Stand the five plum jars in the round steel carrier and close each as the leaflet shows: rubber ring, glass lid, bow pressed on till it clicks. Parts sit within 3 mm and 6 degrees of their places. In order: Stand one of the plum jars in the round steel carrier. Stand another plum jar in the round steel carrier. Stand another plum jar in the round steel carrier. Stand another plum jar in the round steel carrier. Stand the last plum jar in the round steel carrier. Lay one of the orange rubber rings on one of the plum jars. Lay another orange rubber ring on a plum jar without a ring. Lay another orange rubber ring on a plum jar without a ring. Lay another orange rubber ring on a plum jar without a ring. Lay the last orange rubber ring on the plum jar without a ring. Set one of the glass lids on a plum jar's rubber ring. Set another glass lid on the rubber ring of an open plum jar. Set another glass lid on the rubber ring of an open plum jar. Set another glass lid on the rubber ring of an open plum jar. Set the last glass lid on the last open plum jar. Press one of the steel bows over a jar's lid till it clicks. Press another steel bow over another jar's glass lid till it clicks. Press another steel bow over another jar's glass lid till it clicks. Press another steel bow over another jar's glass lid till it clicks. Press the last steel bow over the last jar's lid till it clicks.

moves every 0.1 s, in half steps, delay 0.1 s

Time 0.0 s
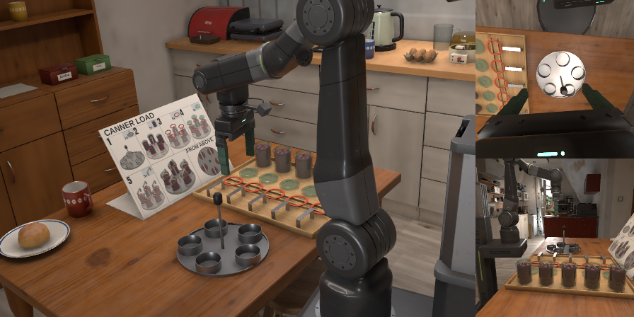C523 R485633542500600500449500414110e534535473

hold
B499497499
B497489497
B494479494
R503500502 B491468491
B488458487
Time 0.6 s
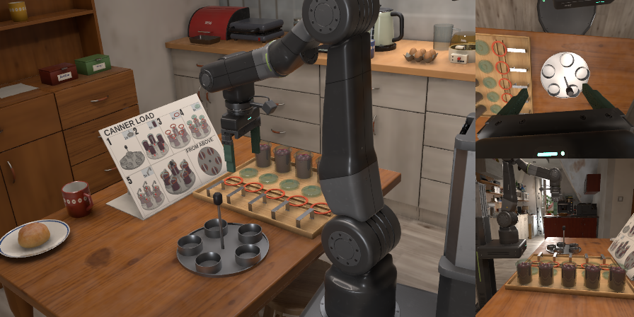C523 R491633546500600500448500415110e537535477

B486450485
B484444483
B482439482
B481436481
B481435481
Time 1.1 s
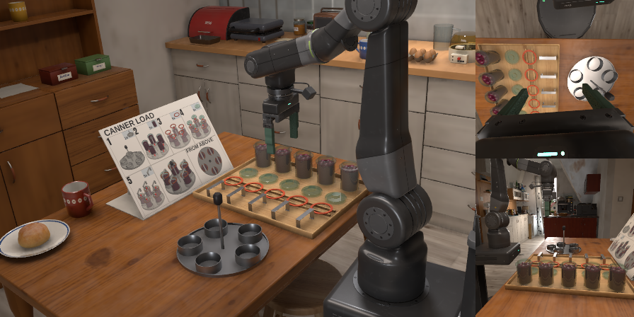C523 R519633571500600500443500418110e559535497

B481436481
B482439482
B483444483
B485450485
B488457487
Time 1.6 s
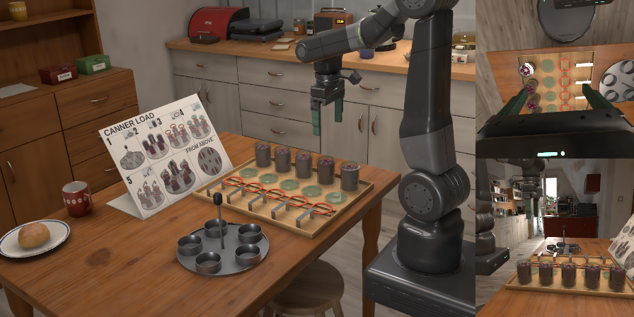C523 R552633595500600500438500422110e587535519

B491466490
B493477493
B496488496
hold
hold
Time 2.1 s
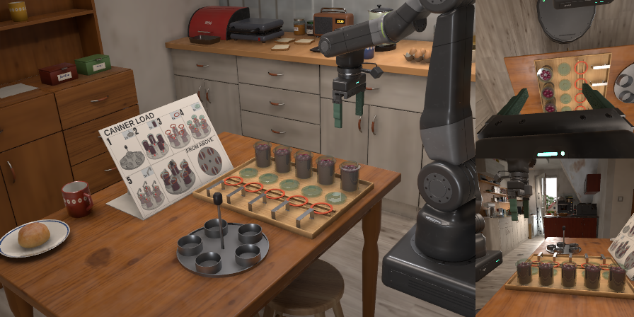C523 R566633605500600500435500424110e602535529

hold
hold
hold
hold
R504512511500518500476
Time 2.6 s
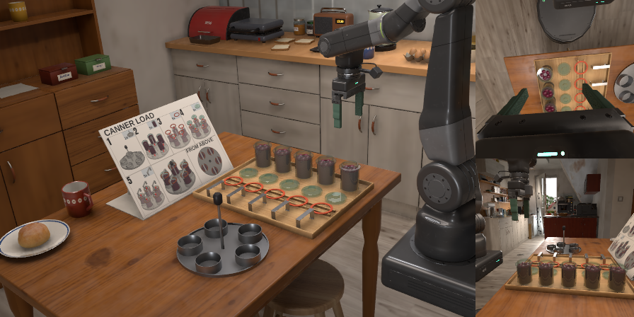C523 R566633605500600500435500424110e602535529

R507524523500538500500
R510530526500552500500
R509530524500558500500
R508534521500558500500
R507544523500554500500
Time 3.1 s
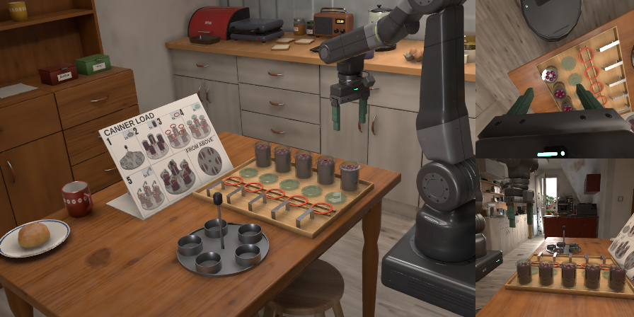C523 R567640610500600500411500455086e598536535

R510568522500534500500
R508588521
R506594511
R501586503
R501564498
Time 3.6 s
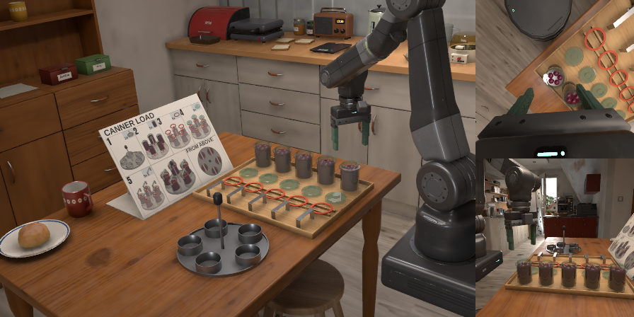C523 R569661615500600499403500474086e591540549

R501540498
R501516498
hold
R499498497
hold
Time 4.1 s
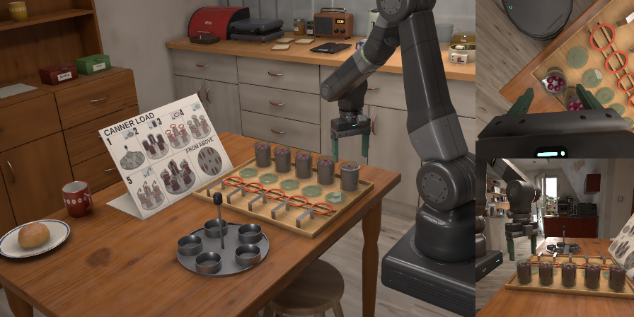C523 R569668615500600499403500474086e588542555

hold
hold
R501498498
R502498496
hold
R501498498
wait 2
R501516498
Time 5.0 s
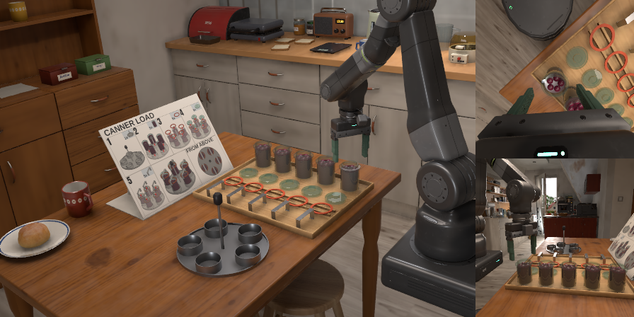C523 R569668615500600500403500474086e588542554

R501532498
R499542497
R498540499
R500530500
R501518498502500501460
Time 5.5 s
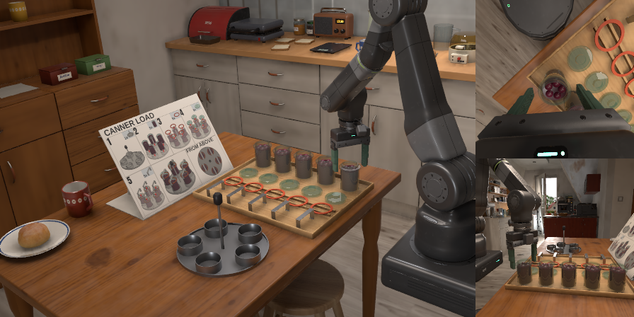C523 R569677615500600499403500474086e584545560

R501508498502500501460
R501504498500500500460
hold
hold
R501498498500500500460
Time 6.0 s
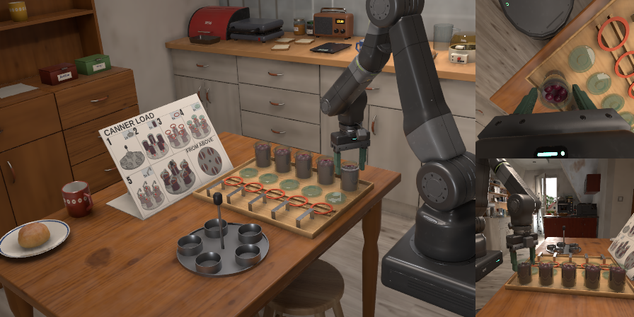C523 R569679615500600500403500474066e583546562

R501498498500500500490
R501498498500500500490
R501498498500500500490
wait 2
R500474496
R495448491
R479432473
R458434451
R437456424
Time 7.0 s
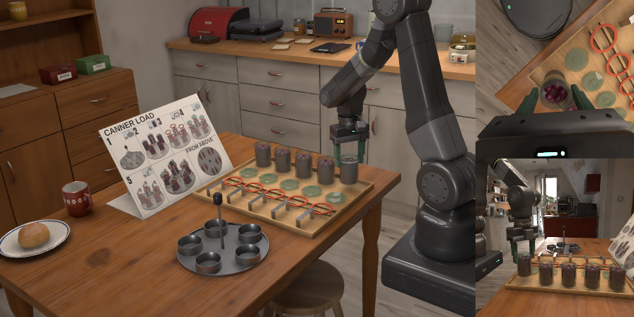C523 R567670613500600500403500474066e586543554

R422482405500500500500
R414496397
R412496396
R412496396
R412498396
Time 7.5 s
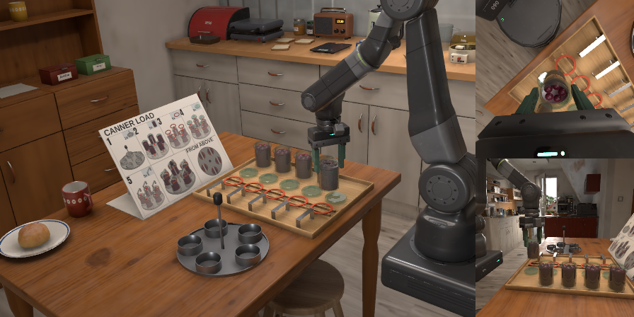C523 R547665589501600500403501474066e585539538

R412498396
R411498395
R411498395
R412498398
R408498401
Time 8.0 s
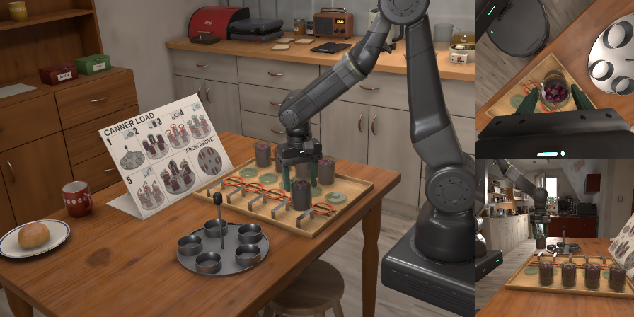C523 R523664562501600500403501474066e578539529

R402498405
R395498415
R390498423
R383498433
R378498440
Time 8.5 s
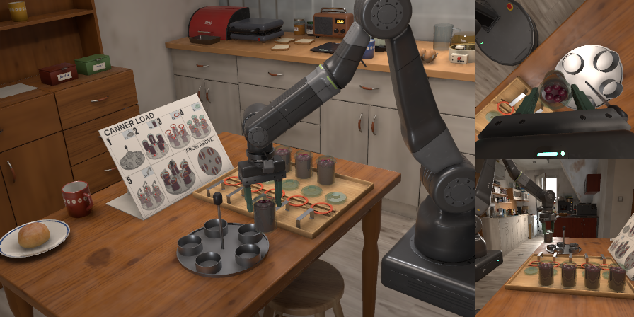C523 R497664538500600500403500474066e564544520

R379498447
R387502455
R408514466
R434526476
R464532487
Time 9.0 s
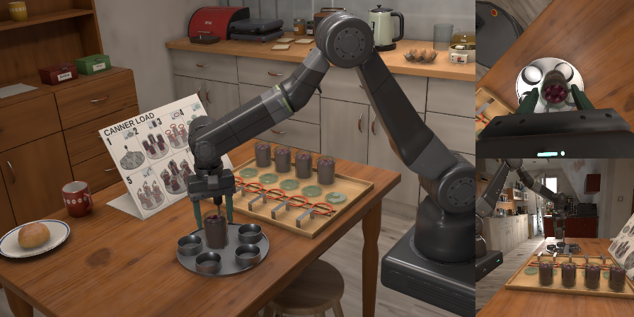C523 R467665524501600500403501474066e544556514

R486528496
R500516500
R504504502
hold
hold
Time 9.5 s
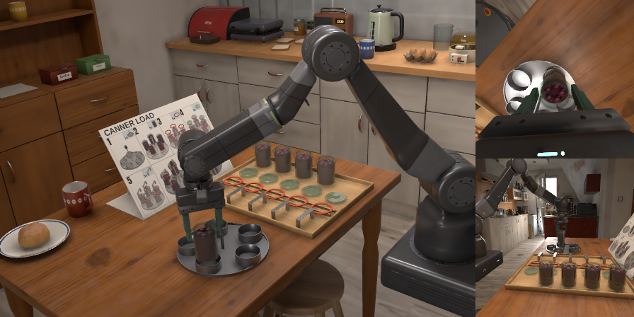C523 R462671523500600500403500474066e538561513

hold
hold
R504496502
hold
R504496502
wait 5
R503508499
R503518499
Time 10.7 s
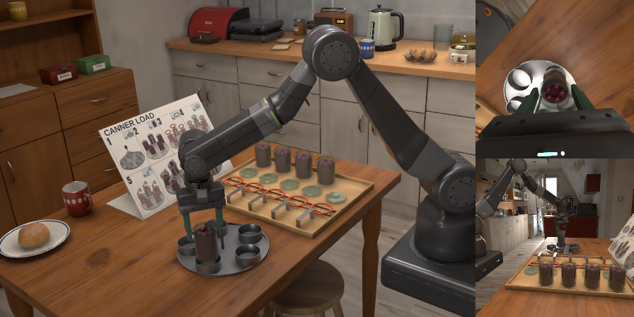C523 R462671523500600500403500474066e538561513

R503524499
R502522501
R502522501
R504520500
R503510499
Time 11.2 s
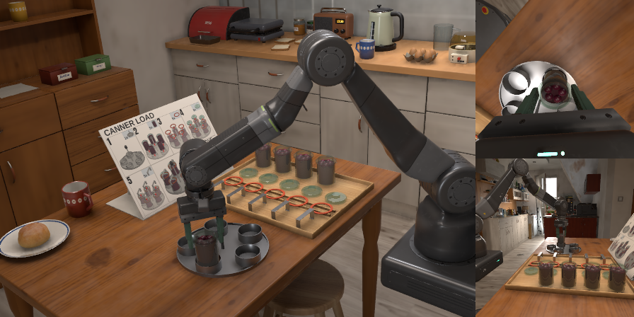C523 R462678523500600500403500474066e535563513

hold
hold
R504500502500500500521
hold
hold
hold
